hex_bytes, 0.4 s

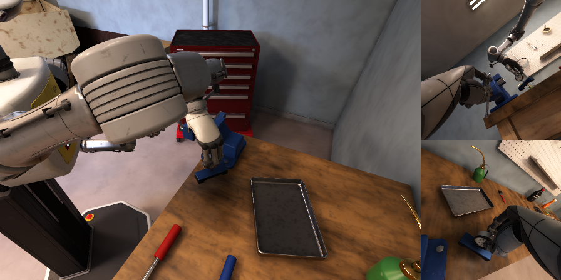R 5 453 441, 0 100 0, 46 0 -89, 11, tips 16 37 134, 24 64 135, 6 64 135, -11 58 131. L -194 578 686, 86 25 -44, -22 97 11, 0, tips 27 -85 102, 30 -115 134, 6 -44 70, -11 -41 63. Camera 1451, 0 65 76, 100 -1 0

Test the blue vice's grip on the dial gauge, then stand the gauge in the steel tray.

88E67A3AD80B801660FFF8008008008008008008008008008008008008077FE800800800800FFF800800800800800800800800800800800800
